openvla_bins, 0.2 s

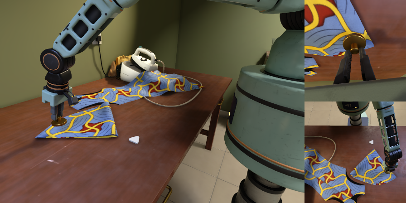R -352 66 638, -27 86 44, -28 37 -88, 17. Camera 1150, 4 -92 -40

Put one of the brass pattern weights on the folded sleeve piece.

116 143 135 128 128 128 0
